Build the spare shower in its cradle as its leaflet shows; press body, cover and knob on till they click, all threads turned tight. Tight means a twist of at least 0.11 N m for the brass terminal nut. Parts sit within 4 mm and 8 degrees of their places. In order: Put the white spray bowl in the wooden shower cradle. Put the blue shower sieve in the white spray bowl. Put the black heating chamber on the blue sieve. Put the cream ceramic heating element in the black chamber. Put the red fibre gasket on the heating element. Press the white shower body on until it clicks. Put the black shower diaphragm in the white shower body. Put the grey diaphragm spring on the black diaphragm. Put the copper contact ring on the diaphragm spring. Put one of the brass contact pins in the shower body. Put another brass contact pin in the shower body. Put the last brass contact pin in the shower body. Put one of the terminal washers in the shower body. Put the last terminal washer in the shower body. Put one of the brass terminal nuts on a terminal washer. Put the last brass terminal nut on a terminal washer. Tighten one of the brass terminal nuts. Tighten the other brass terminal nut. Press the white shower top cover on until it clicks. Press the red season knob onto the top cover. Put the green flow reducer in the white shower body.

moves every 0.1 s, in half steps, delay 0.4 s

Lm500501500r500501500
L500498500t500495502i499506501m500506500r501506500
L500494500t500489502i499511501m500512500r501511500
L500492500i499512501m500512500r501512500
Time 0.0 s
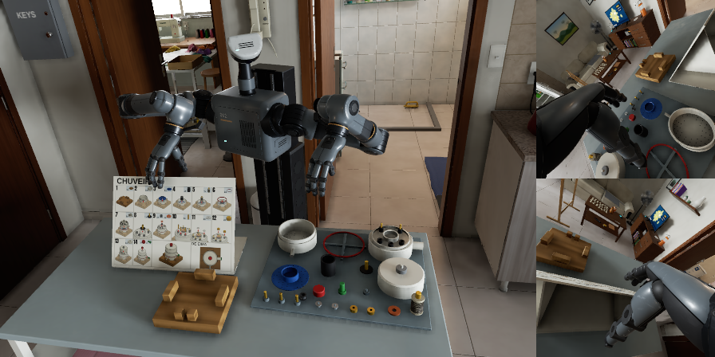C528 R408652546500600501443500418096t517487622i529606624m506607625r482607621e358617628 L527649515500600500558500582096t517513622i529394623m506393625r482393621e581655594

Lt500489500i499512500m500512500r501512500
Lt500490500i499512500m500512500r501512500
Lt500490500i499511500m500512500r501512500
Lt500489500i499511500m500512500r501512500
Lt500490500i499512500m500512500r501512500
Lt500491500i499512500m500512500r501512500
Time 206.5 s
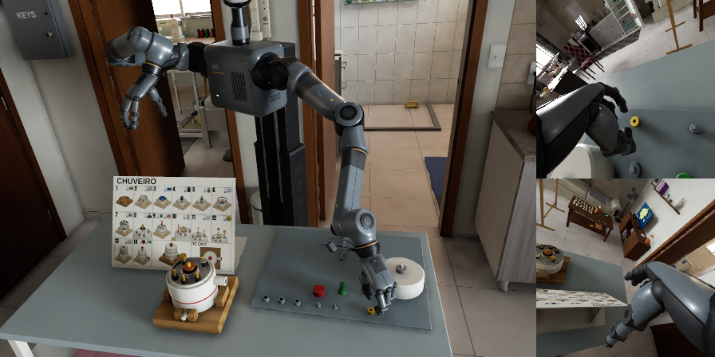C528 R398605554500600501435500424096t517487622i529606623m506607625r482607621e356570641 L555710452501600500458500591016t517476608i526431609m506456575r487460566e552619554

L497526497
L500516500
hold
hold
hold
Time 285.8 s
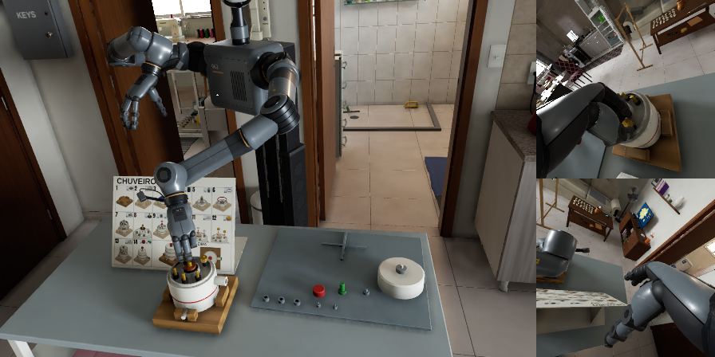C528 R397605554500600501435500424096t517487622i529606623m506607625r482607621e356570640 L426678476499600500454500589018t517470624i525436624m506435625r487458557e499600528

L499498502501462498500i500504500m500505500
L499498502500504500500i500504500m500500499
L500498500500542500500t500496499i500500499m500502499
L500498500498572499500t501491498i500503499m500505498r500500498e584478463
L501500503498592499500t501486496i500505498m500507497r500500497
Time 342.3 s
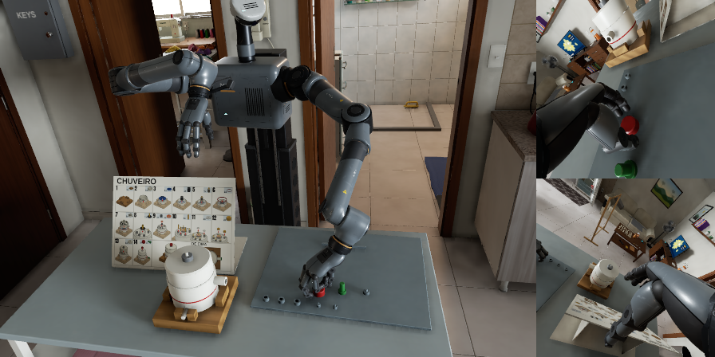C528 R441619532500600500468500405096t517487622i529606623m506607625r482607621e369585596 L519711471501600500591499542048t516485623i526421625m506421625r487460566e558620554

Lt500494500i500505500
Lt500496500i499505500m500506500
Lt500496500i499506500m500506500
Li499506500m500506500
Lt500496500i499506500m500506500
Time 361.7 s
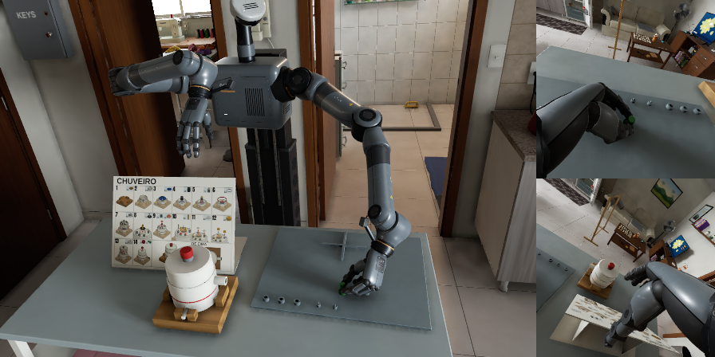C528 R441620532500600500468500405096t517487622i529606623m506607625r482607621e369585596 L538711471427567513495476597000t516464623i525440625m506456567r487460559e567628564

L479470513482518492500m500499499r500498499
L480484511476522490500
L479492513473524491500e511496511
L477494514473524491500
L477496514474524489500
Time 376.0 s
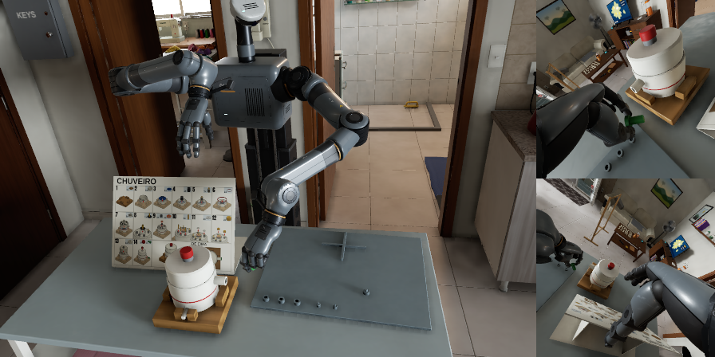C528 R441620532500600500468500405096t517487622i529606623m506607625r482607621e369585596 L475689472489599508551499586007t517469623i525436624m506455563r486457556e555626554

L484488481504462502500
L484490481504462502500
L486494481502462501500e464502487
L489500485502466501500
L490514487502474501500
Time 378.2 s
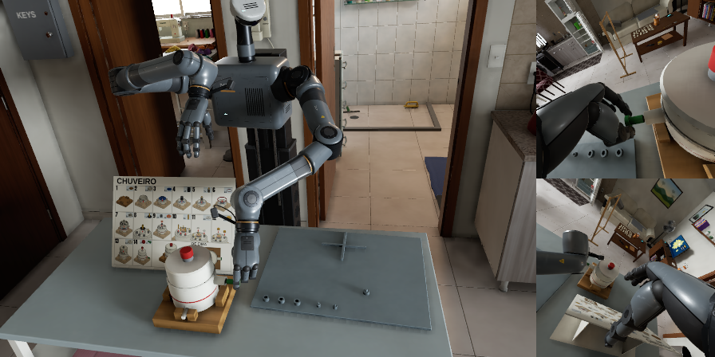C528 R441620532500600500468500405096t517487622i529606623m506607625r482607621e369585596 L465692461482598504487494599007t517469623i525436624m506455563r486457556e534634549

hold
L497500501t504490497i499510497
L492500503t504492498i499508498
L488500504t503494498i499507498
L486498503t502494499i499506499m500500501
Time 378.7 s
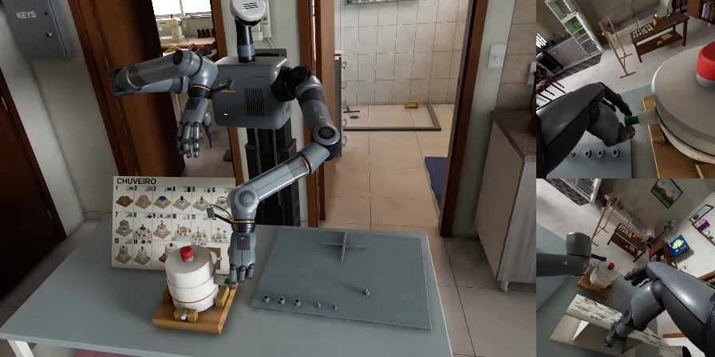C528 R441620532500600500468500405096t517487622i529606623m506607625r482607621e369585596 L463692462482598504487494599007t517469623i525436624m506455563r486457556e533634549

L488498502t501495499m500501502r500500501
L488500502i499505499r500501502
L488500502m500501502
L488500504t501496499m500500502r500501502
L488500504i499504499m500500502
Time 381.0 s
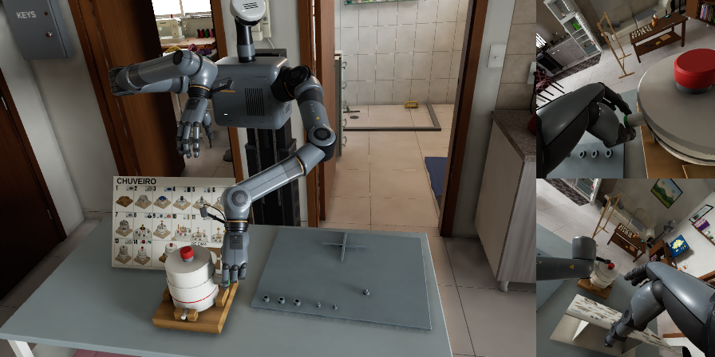C528 R441620532500600500468500405096t517487622i529606623m506607625r482607621e369585596 L458692463482598504487494599011t517472624i525433625m506456568r487458560e529634549

Lm500500502
Lr500500501
Lm500500501
hold
hold
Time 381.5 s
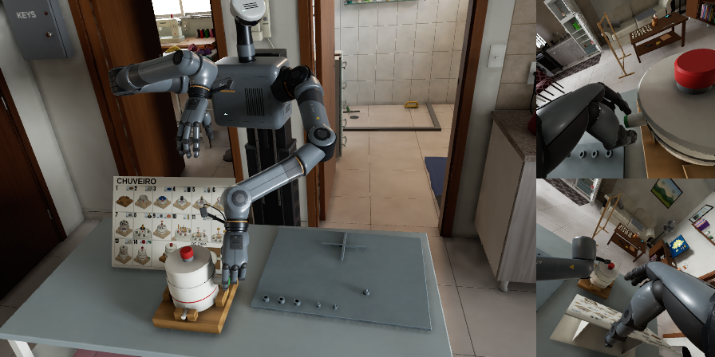C528 R441620532500600500468500405096t517487622i529606623m506607625r482607621e369585596 L458692463482598504487494599017t517477624i526430625m506456574r487460566e529634549

L516488498
L533474494
L547454491
L551434491
L551418491
L550412490
L545416490e536458497
L542426492
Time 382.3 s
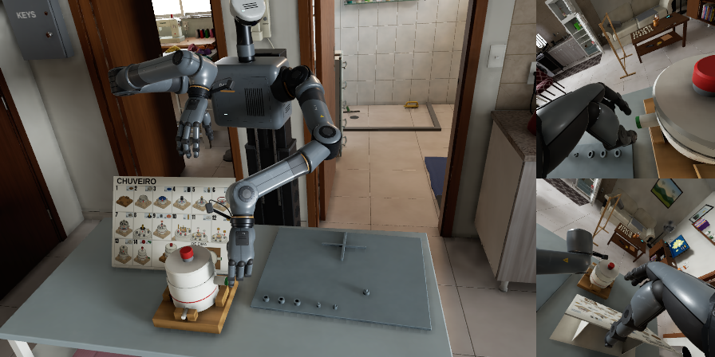C528 R441620532500600500468500405096t517487622i529606623m506607625r482607621e369585596 L464687462482598503487494599018t517477624i526430625m506456575r487460567e534632549

L533444494
L522458494
L512478496
hold
hold
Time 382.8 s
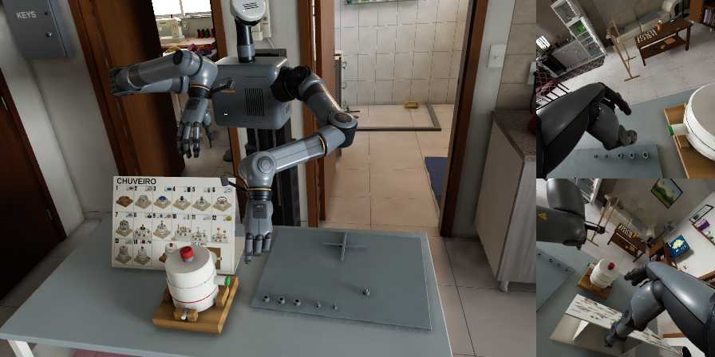C528 R441620532500600500468500405096t517487622i529606623m506607625r482607621e369585596 L477665459482598503487494599018t517477624i526430625m506456575r487460567e545623548

hold
hold
hold
hold
hold
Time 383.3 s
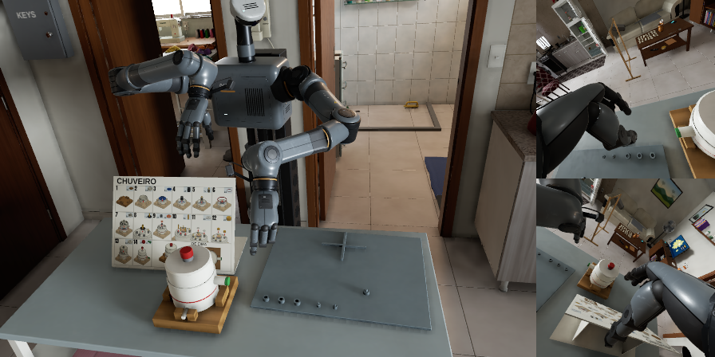C528 R441620532500600500468500405096t517487622i529606623m506607625r482607621e369585596 L480659458482598504487494599018t517477624i526430625m506456575r487460567e547620548

hold
hold
hold
hold
hold
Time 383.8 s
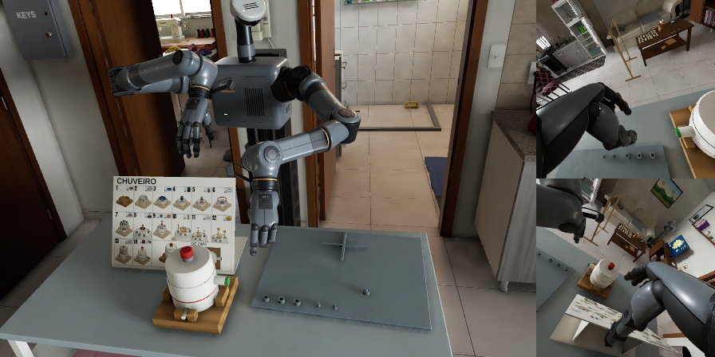C528 R441620532500600500468500405096t517487622i529606623m506607625r482607621e369585596 L480659458482598504487494599018t517477624i526430625m506456575r487460567e547620548

done
